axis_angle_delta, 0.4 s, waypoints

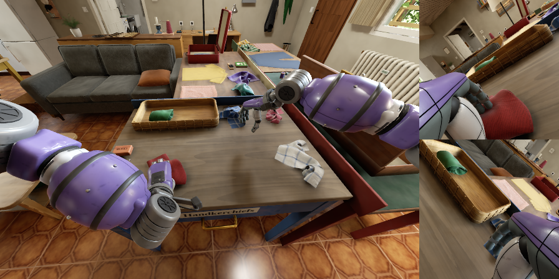R 611 -200 908, 0 0 -100, 91 42 0, 52, tips 15 13 124, 21 80 125, 4 81 125, -13 81 121. L 439 112 831, 36 9 -93, -90 -22 -38, 60, tips 15 -9 124, 21 -84 126, 4 -84 125, -12 -85 122. Base. Head -5 45. Camera 182 -7 1266, 70 -6 -71, -9 -100 0

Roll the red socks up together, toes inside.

right position: 0.0 0.0 0.0; gripper: 5.3; thumb: 0.0 0.0 0.0; index: 0.0 0.0 0.0; ring: 0.0 0.0 0.1
left position: 0.1 0.0 -0.3; rotation: -0.27 0.82 -0.50 0.1; gripper: 5.1; thumb: 0.0 -0.6 0.0; index: 0.0 0.4 0.0; middle: 0.0 0.5 0.0; ring: 0.0 0.5 0.0
base: 0.0 0.0 0.0
head: 0.0 0.2
